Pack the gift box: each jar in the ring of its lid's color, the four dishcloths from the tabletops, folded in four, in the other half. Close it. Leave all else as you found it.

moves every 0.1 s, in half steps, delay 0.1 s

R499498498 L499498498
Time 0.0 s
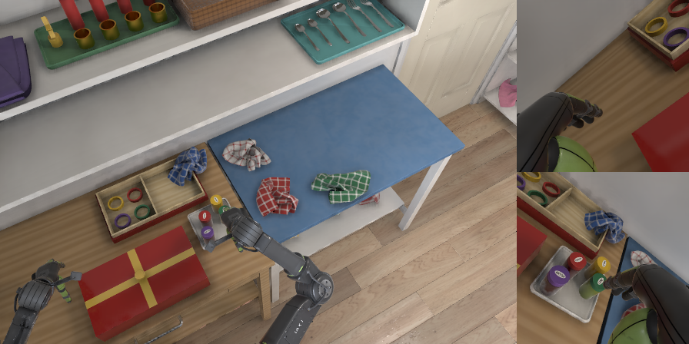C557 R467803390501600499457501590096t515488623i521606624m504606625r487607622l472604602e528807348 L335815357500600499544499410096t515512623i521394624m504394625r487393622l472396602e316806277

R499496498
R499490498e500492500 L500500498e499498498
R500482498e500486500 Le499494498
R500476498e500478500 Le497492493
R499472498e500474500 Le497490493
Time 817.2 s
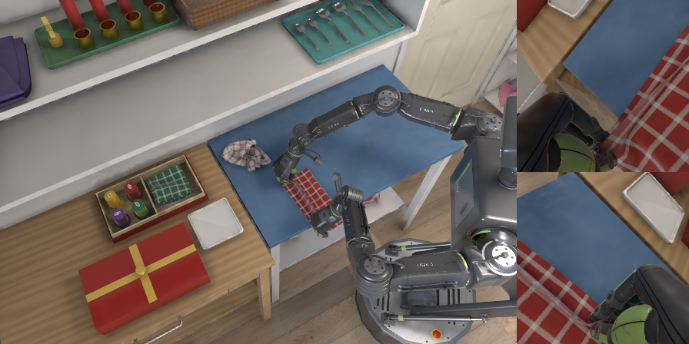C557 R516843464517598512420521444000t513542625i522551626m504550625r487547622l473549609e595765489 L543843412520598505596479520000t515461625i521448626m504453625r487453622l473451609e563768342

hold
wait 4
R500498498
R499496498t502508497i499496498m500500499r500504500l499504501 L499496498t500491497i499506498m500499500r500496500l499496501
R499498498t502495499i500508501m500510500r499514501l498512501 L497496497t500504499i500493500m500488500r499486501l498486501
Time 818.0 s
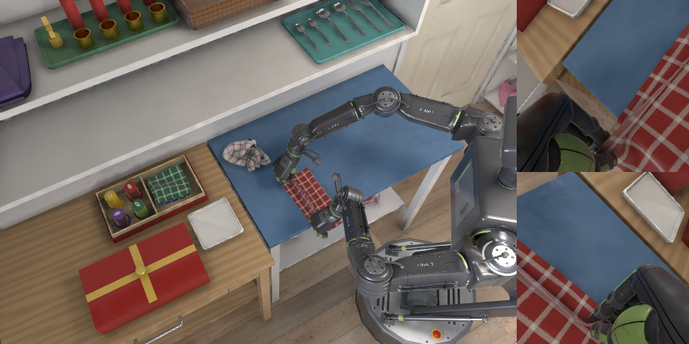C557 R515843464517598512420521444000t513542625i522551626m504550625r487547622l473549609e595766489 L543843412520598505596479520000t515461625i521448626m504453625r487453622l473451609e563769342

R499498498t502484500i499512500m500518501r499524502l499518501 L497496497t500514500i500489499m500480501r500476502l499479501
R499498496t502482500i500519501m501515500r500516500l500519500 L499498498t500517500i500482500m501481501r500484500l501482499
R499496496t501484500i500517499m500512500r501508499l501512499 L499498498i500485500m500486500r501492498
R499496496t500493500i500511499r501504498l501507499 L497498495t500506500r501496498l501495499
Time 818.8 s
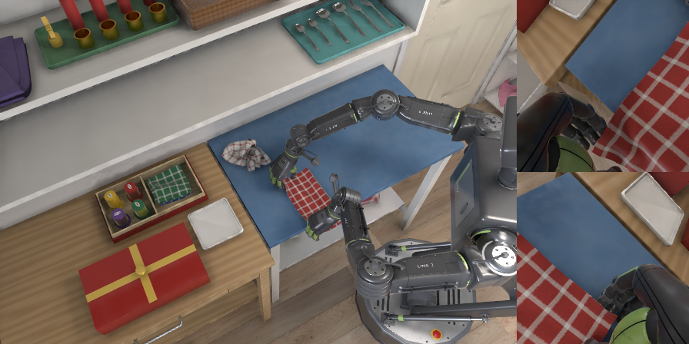C557 R513843463517598512420521444033t515523625i521571625m504570625r487570621l472573609e594767486 L541843411520598505596479520032t515477624i521429626m504430625r488429621l472427609e563768341

L499498498
R500498498
L500498498
hold
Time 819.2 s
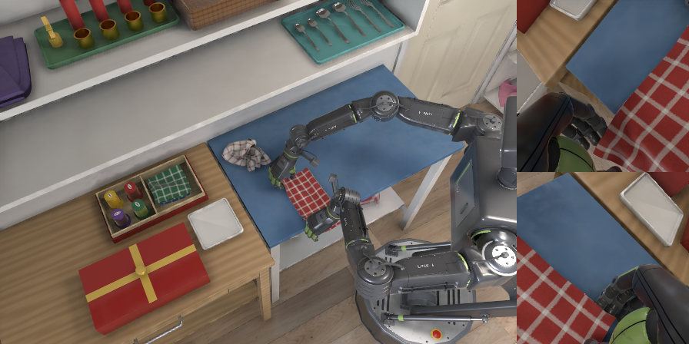C557 R513843462517598512420521444033t515523625i521571625m504570625r487571621l472573609e593767485 L540843411520598505596479520033t515477624i521429626m504430625r488429621l472427609e563768341

hold
hold
R502496499e500510498
Re501522502
Re506534508
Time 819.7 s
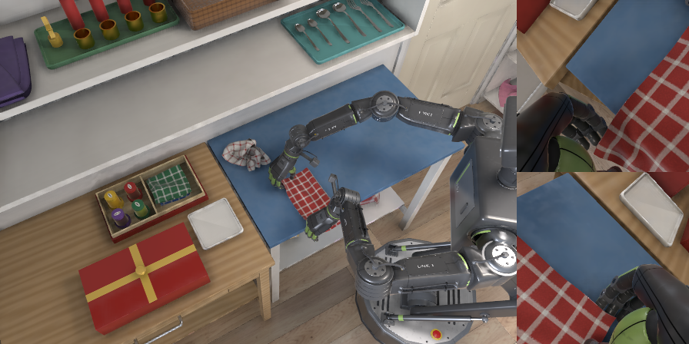C557 R513843462517598512420520444033t515523625i521571625m504570625r487571621l472573609e593768485 L540843411520598505596479520033t515477624i521429626m504430625r488429621l472427609e563768341

Re503534505 L502498500
R504498501e503532503
Re504530501
Re504532499
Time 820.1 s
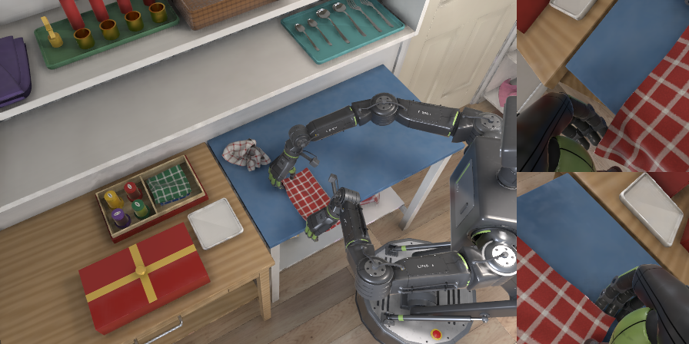C557 R513843462517598512420521444033t515523625i521571625m504570625r487571621l472573609e595774487 L540843411520598505596479520033t515477624i521429626m504430625r488429621l472427609e563768341

R502498499e505532495
R502496500e504532493
Re502532490
Re501530488
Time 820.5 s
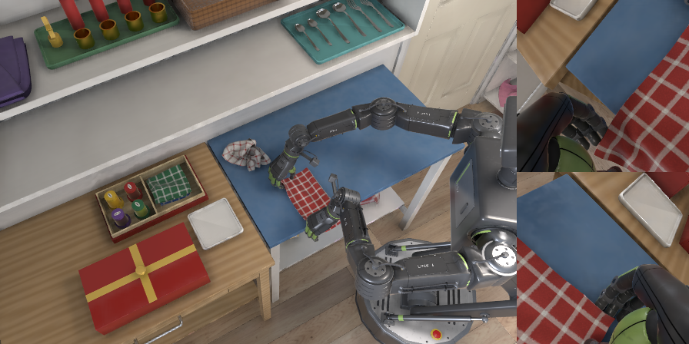C557 R513842462517598512420521444033t515523625i521571625m504570625r487571621l472573609e596780488 L540842411520598505596479520033t515477624i521429626m504430625r488429621l472427609e563768341

Re500532484
Re502532482
R502498499e503530480
Re501526480
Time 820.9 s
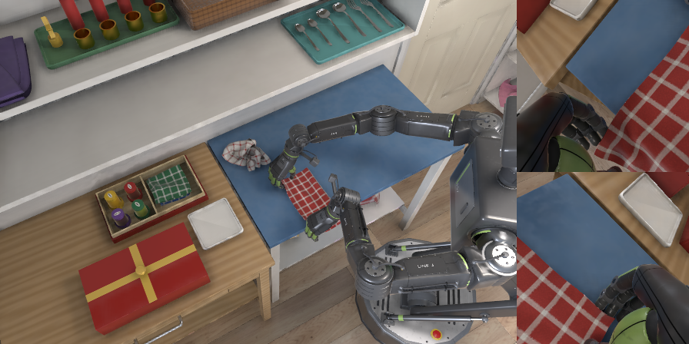C557 R513843462517598512420521444033t515523625i521571625m504570625r487571621l472573609e596787486 L540843411520598505596479520033t515477624i521429626m504430625r488429621l472427609e563768341

R502498500e499522477
R498488500499500504500e500516484 L499488496499500504500
R490476500496502509500 L493476486498500510500
R490458500493502513500 L493460484497502514500
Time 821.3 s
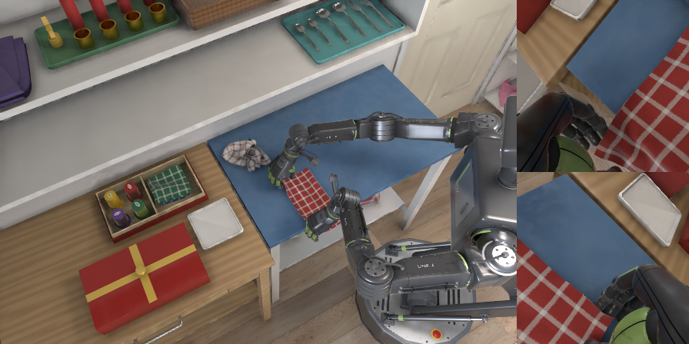C557 R512842462516598511420520444033t515523625i521571625m504570625r487571621l472573609e597792482 L540842411519598504596480520033t515477624i521429626m504430625r488429621l472427609e563768341

R498442501490506516500 L500444490496504518500e502464492
R508434502490510516500 L506434499497508520500e502458499
R516436504491510514500 L511436505498510518500e503462503
R520434503491512514500 L515436508498510516500
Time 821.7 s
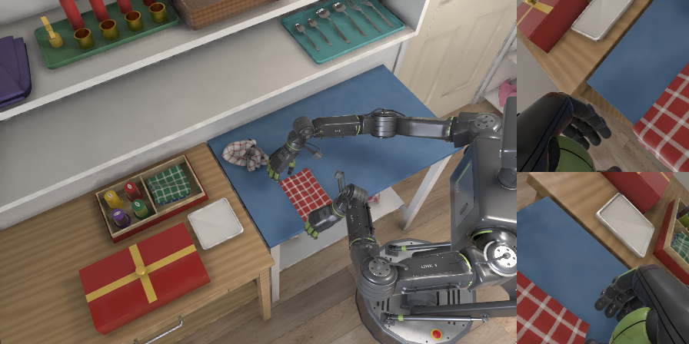C557 R511832462506600505416508447033t515523625i521571625m504570625r487571621l472573609e600794488 L539832409507600502598493517033t515477624i521429626m504430625r488429621l472427609e564761338

R525440500491514510500 L518440510497510512500
R529440499494514509500e517522508 L519440515498512510500
R531442497496514507500e507550469 L521442517498512508500
R533446499497514505500e501560445 L520446519500512508500
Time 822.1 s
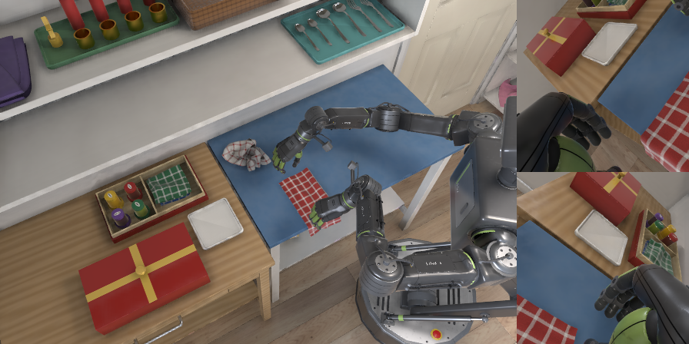C557 R515818462497600499411497455033t515523625i521571625m504570625r487571621l472573609e605797495 L542818411497600500600503509033t515477624i521429626m504430625r488429621l472427609e565753339

R531454501497514505500e495550441 L521452517501512506500
R524462502499512504500e494530454 L518460512499508504500
R518472500500508502500e494516466 L514470509499506504500
R513482499500504500500e495506478 L507482506
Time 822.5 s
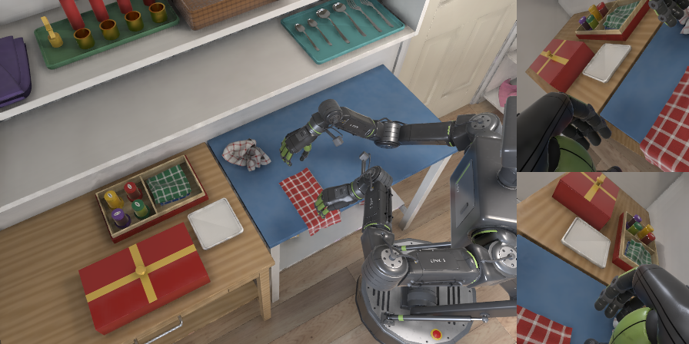C557 R521808462492600497407491465033t515523625i521571625m504570625r487571621l472573609e605807485 L545808415493600500600507501033t515477624i521429626m504430625r488429621l472427609e566748340

L504492501
hold
hold
hold
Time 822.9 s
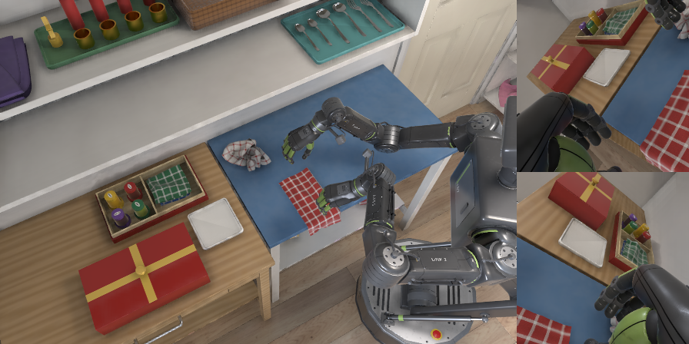C557 R522806462492600497406491466033t515523625i521571625m504570625r487571621l472573609e605808482 L546806416491600500600509500033t515477624i521429626m504430625r488429621l472427609e566746341

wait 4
B500501499
B499505495
B497512487
B496521477
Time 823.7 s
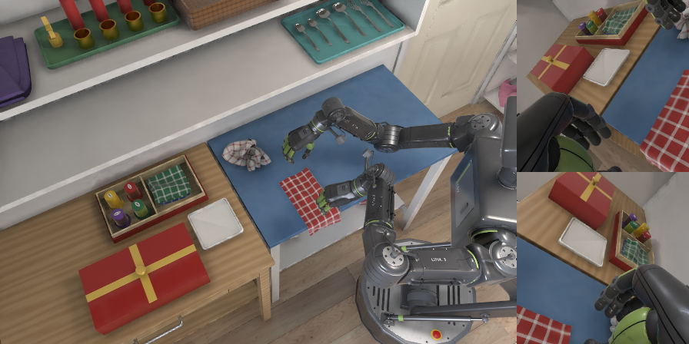C557 R522806463492600497406491467033t515523625i521571625m504570625r487571621l472573609e605808482 L546806416492600500600508499033t515477624i521429626m504430625r488429621l472427609e566746341

B494530468
B493538459
B492545452
B491551445
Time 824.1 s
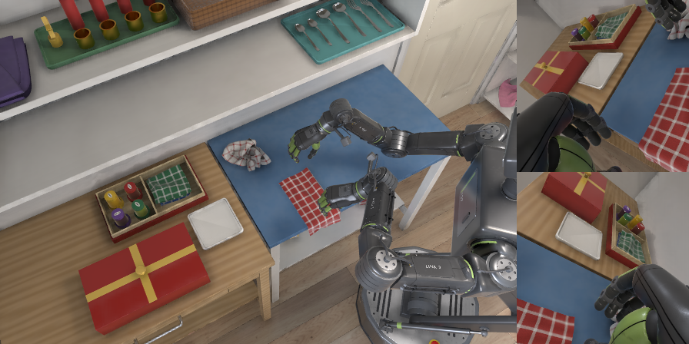C557 R528806463492600498404491475033t515523625i521571625m504570625r487571621l472573609e612808474 L548806414492600501599508490033t515477624i521429626m504430625r488429621l472427609e560746337

B490556439
B490560435
B490564431
B490567428
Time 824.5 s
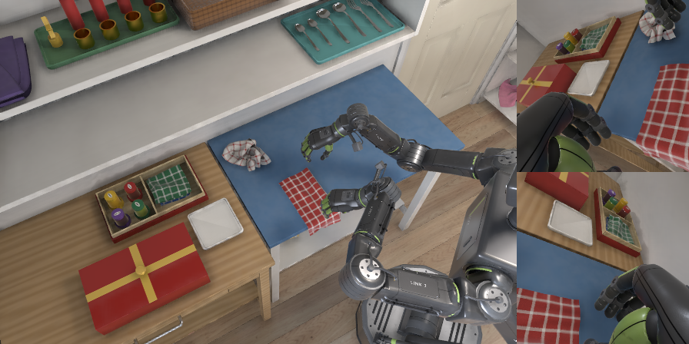C557 R540806462491600499401491493033t515523625i521571625m504570625r487571621l472573609e624808459 L550806411492600502596509473033t515477624i521429626m504430625r488429621l472427609e549746333

B490569426
B490568426
B489567428
B489565430
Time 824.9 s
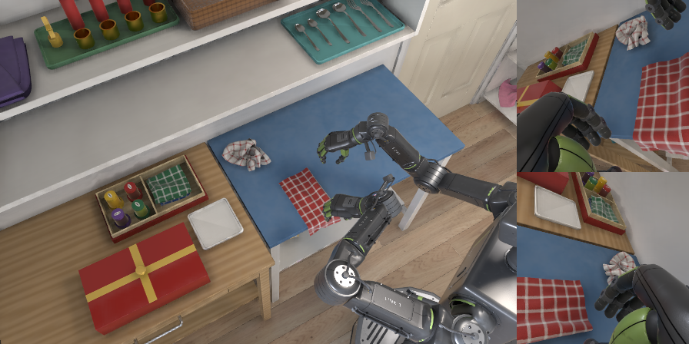C557 R551806459491600501401491512033t515523625i521571625m504570625r487571621l472573609e634808437 L551806407492600504589509455033t515477624i521429626m504430625r488429621l472427609e534746331

B490562433
B491558437
B491553443
B492546450
